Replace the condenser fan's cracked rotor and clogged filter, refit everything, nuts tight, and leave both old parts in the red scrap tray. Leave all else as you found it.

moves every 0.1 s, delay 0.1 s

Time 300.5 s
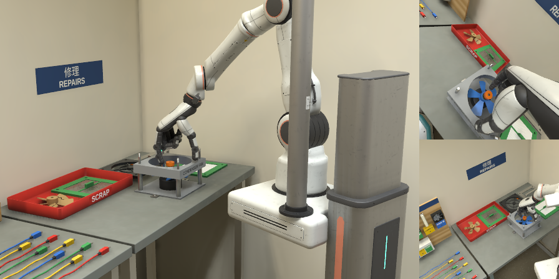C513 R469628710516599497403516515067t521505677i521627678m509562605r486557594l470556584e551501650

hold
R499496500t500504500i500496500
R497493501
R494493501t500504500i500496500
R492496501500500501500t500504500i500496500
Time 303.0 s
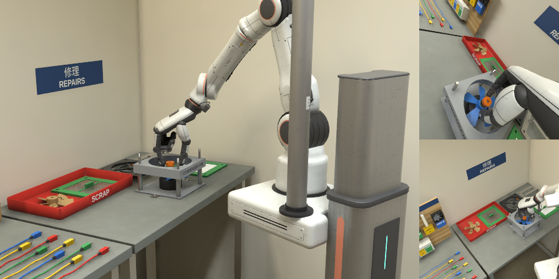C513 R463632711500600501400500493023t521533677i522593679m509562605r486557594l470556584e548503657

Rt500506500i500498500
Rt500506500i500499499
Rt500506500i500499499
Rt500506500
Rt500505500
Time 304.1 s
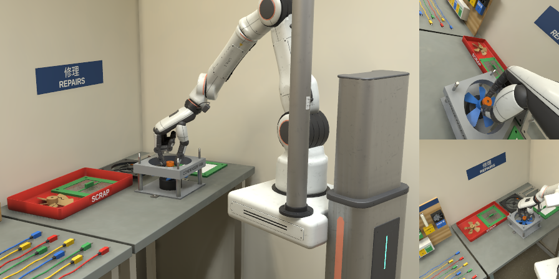C513 R463632711500600500400500493008t522546676i521589678m509562601r486557589l470556580e548503657

R501498500500502500500t503533488r500501496
R501498500500511500500m500500496r500501496l500501497
R501499501500520501500m500500496r500501496l500501497
R501499501500522501500
R501498500500521500500m500500496r499501496l500501497
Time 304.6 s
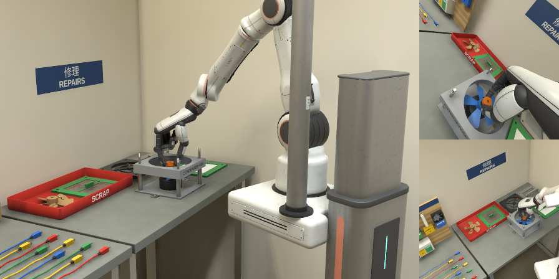C513 R463632711499600500401500513009t522546676i522589678m509562595r486558583l470558576e549502654

R501499500501519500500m500500496l500501497
R502499501501519500500
R502499501501518500500t503530489i506469488m500501497r500502499l500501499
R502499501501514499500t504531489i506467488m500502498r500502499
R503499501501509499500t505533488i506466487r500502499
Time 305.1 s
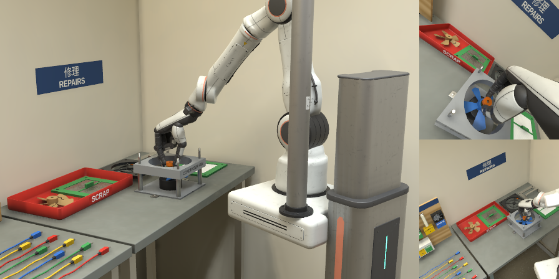C513 R463632711500600500411500546009t520546676i523589678m509563589r486559580l469559572e553500648

R503499501500506500500i504466486r499502499
R503499501500506500500
R502499501500506500500
R502499501501506499500t507532488
R503499501500506499500
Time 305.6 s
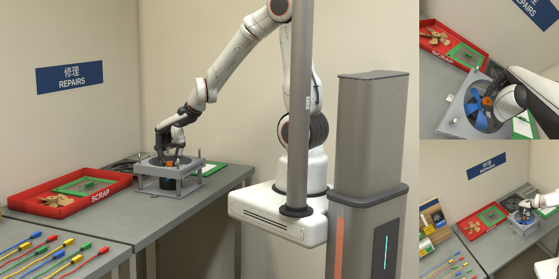C513 R463632711500600500418500557008t519547676i529588678m509564589r485561579l469560572e553500646

R502499501500506500500t509532488i499467486
R503499501500506500500
R503499501500506500500t510533488
R502499501500506499500t510526491i496473489l500500499
R502499500500506499500t511526491
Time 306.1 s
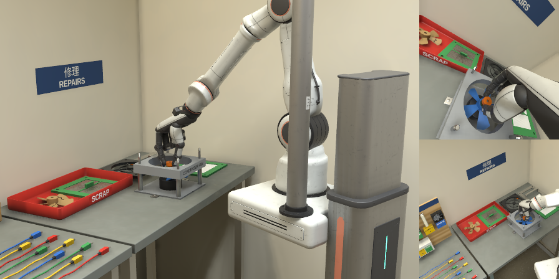C513 R463632711500600500425500566007t520547676i530587678m509564589r485561579l468560572e554500645

R502499501500507500500t511529489i497470487l501500500
R504499502500507500500t508532488i501468487
R505499502500507499500i503469487
R506499502500510499500i505470488
R506498502500516500500t504532488
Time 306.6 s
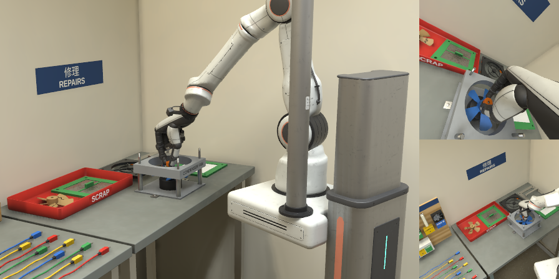C513 R462632710500600500433500574007t526547676i522587678m510564589r485561579l469560572e553500645

R506498503500521500500
R507498503500524499500
R507498503500527499500
R505499501500528499500
R504499500500528499500
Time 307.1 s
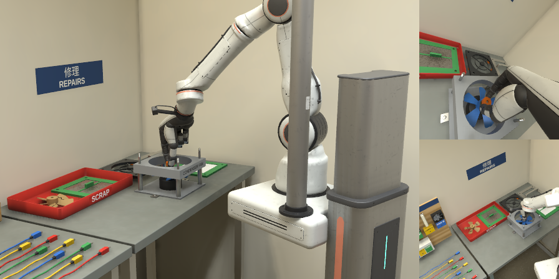C513 R462632711499600500470500595009t525545677i522588678m510564589r485561579l469560572e549500645

R504499501500528499500
R505499501500529499500
R507500500499529498500t499531488i505470488
R508500499499529498500
R510500499499528498500
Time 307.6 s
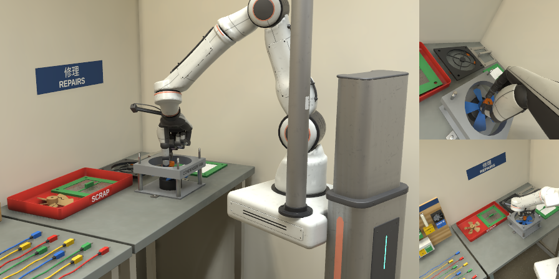C513 R461631712499600501518500598007t523546676i522586677m510564588r485561579l469560572e538503647

R511500498499529498500t502532487i506469487
R511500497499530498500
R508500497499529499500
R506501498498528499500
R507500498498527498500
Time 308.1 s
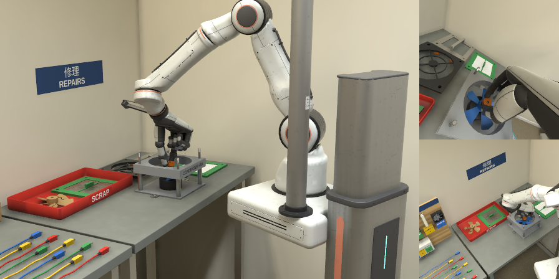C513 R462631712499600501564500577008t520545676i528585677m510564589r485561579l469560572e526509651

R507500497498520498500t507535487i500471488
R507500496498511499500
R508500495
Rt505533488i500473488
hold
hold
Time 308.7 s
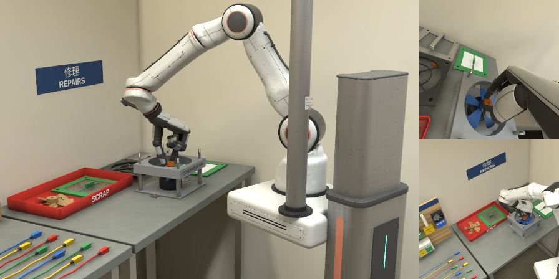C513 R462631713499600501577500564007t520545676i527583677m510564589r485561579l469560572e522511654

Rt504530489i501474489
R508499494t502514496i500489496
Rt501500500i501500500l500500501
Rt500499500i500501500l500500501
Rt499500500i500502500l501500500
R504500496t498500499l501500500
R503500497t498499499i500502499
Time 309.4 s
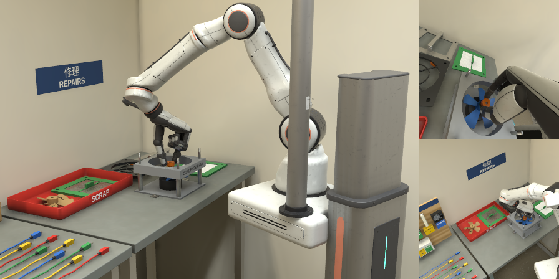C513 R463631712500600501577500563014t522540677i527587678m510564589r485562579l468560572e522511653

R502497497t499493499i498511500m500498507r501497504l501497504
R502487498t499486499i497520500m500499508r500498504l502495505
R501477499500499500500t500488500i495516501m499501510r500497509l501498505
R500473502500493500500t501494500i497507500m499500509r500499505l501499504
R497475505500486499500m499499507
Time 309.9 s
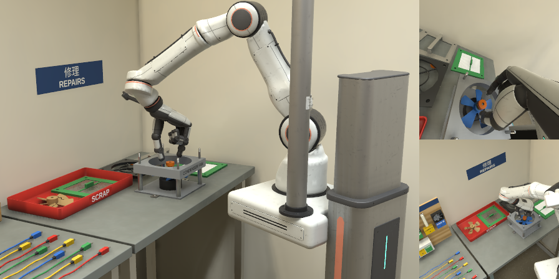C513 R463623712500600500575500566036t520527676i522606678m509563600r486558587l469556578e526509652

R492480510500482499500t501502500m500499505r500500503l500501504
R488485514500481500500l500501504
R486490517501481500500m500500502r500500503
R485493517501481500500r500500503l501500502
R484494518501481500500i499499500l501499501
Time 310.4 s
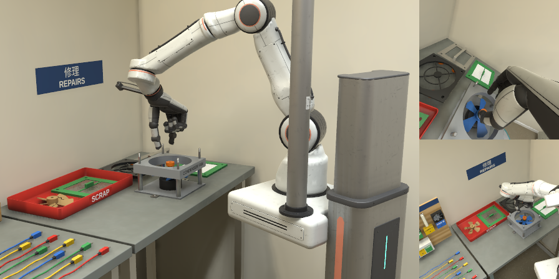C513 R456616719502600500547499588033t521529676i522605678m509562605r486558591l469557583e530507651

R484495519501481501500r500499502l501499501
R484498519501481501500r500499502l501499501
R485500518501481501500
R486505518501481501500
R486509517501482502500
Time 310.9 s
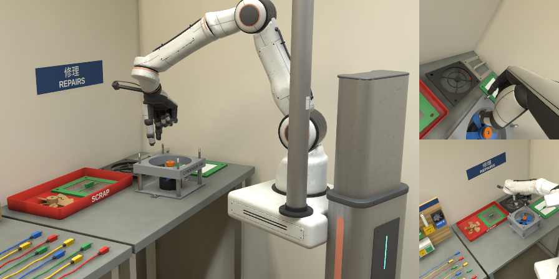C513 R447615728502600501516499599033t521529676i521605678m509562605r486557594l470555584e531507653

R487512516501482502500
R487513515501481501500
R487514515501481501500
R487514515501481502500
R488514515501482502500
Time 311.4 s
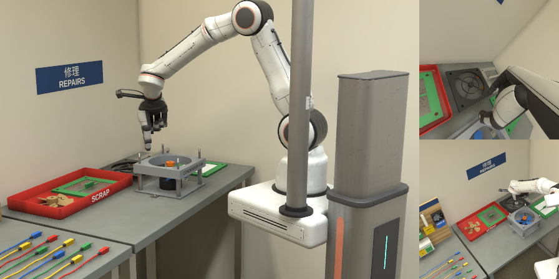C513 R438623738501600502476498597033t521529676i521605678m509562605r486557594l470555584e528509658

R488514515501482502500
R488515515501481502500
R488514515500481502500
R489515514500481502500
R489514514501482502500
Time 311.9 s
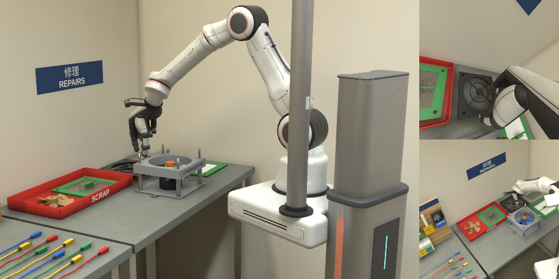C513 R431632746500600502443498582033t521529676i521605678m509562605r486557594l470555584e525514666

R491512513501485502500
R492509511500488502500
R493508510500489501500
R493508509500489501500
R494509509500489501500
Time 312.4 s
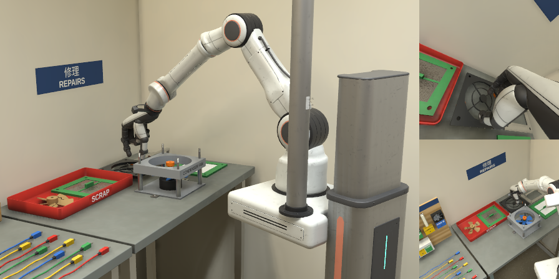C513 R425638751499600503425497566033t521529676i521605678m509562605r486557594l470555584e522519674

R494509509500489502500
R492509509500489502500
R491510510500488501500
R491510510500487501500
R494507507500491502500
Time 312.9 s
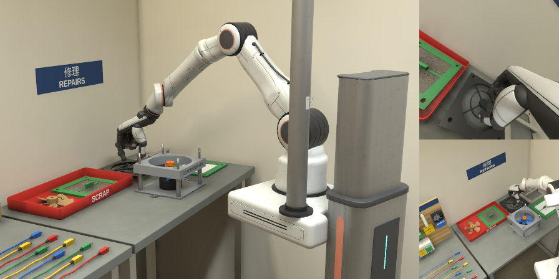C513 R421643756498600503413497549033t521529676i521605678m509562605r486557594l470555584e519525680

hold
hold
hold
R503504499500500500500t500502500i500498500
R504510498t500504500i500496500
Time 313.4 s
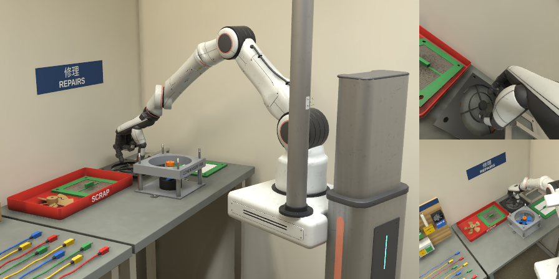C513 R420645757496600503410496544032t521529676i521604678m509562605r486557594l470555584e518528683

R504511498499500500500
R502509499t500503500i500496500
R501506499t500503500i500496500
R501504499i500496500
Rt500502500i500496500
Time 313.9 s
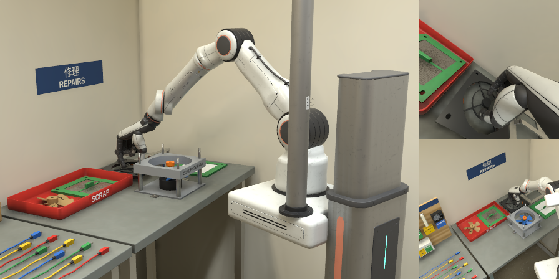C513 R421649757497600502410496544025t521535676i522600678m509562605r486557594l470555584e517529684

Rt500502500i500496500
Rt500503500i500496500
Ri500496500
Rt499503500i499496500
Ri499496500
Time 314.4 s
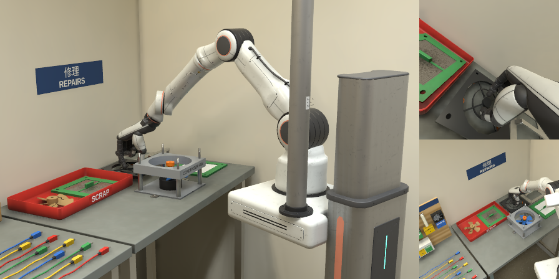C513 R421650757497600502410496544019t521538676i522594678m509562605r486557594l470555584e517530684

Rt500503501i500495500
Rt500503501i500495500
Rt500504500i500495500
R501498500t500505500i500499500
R501495500t500504499i500496499r500500499
